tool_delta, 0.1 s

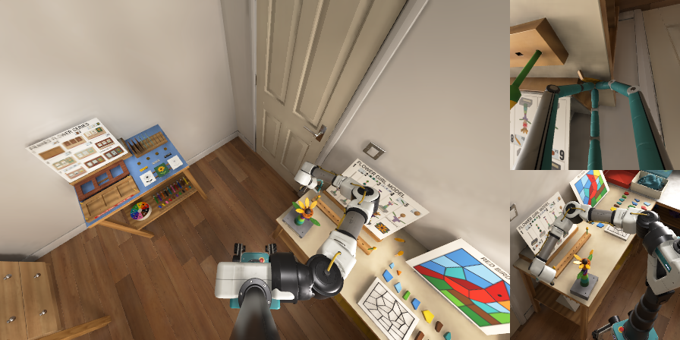R 462 1133 502, 63 76 14, -3 -16 99, 4, tips 0 -8 199, 7 4 199, -7 4 199. Base. Camera 1156, 0 87 49, 100 0 0

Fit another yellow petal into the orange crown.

R507496496498501498503t500496501i502500500m500500500 B500500500
